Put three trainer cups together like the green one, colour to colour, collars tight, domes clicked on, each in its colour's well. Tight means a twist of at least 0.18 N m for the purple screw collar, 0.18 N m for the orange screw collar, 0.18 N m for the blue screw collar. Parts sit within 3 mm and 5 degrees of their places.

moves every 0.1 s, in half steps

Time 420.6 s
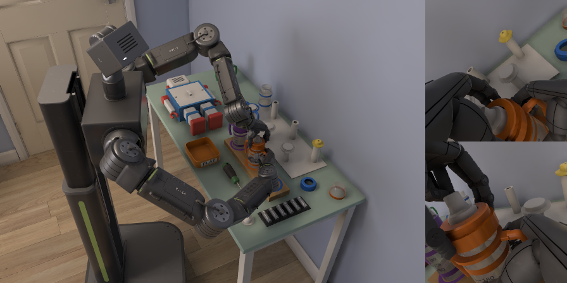C542 R540769533446542572580500560051t511508604i518571606m503572605r489571602l477567592e498736432 L540753533500600500412500453053t515496605i520431605m504431605r492464547l481465542e492675583

L498504499500624500500t509481499i497511499m500508499
L496504499500634500500t501482499i499510499m501506499
L494504498500638500500t496484499m501505499e461524583
L493504495500634500500t494484499e466526568
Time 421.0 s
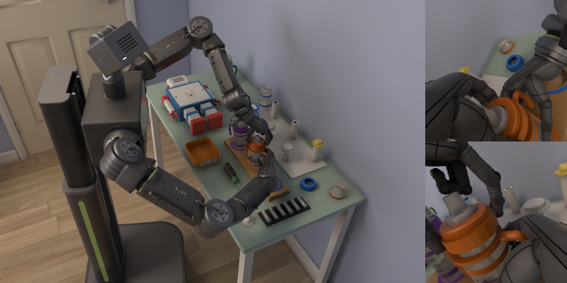C542 R540769533446543573581500559051t511508604i518571605m503571605r489571602l477567592e497736431 L540753533499600501403498525053t518496605i518430605m504431605r492464547l481465542e486675596

L494504498498624499500t496485499e475518546
L497504497498614499500t498486499i500510499e485538537
L499502497497610497500t500487500e495574535
L500502500496610499500
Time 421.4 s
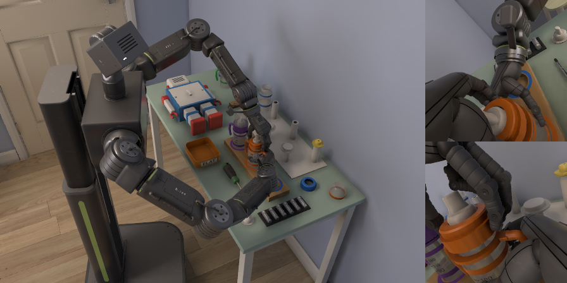C542 R540769533447543573581500559051t512508604i517571605m503571605r489571602l477567592e497736431 L540754532499600502438498578053t514497604i519431605m504430605r492464547l481465542e483681603

L497502501496618499500m501506500
L496502500496628500500t499485500i500508500
L494502500496636500500
L494502500495640502500e552554424
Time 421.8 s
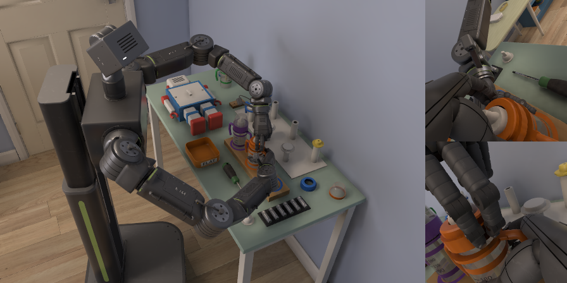C542 R540769533447543573581500559051t512508604i517571605m503571605r489571602l477567592e497736431 L540754533500600502503498600053t515496605i520430605m505430606r492464547l481465542e486696603

L494502500495622502500t498492500i499505500m500503500e550526417
L494502498495582502500t500499500i500501500m500501500
L496502499497544501500t500501500i500499500m500499500e522500459
Lt500502500
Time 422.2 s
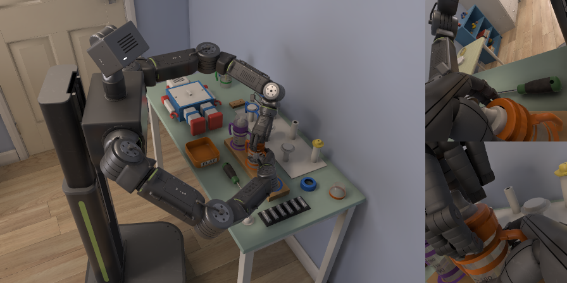C542 R540769533447543573581500559051t512508604i517571605m503571605r489571602l477567592e497736431 L539754532500600500546500589057t515499604i520429605m505429606r492464547l481465542e492699593

Lt500502500i500498500m500498500
Lt500502500i500497500m500497500
Lt499507500i500490500m500490500r500500501l500500501
Lt498506500i500490500m500490500r500502505l501502504
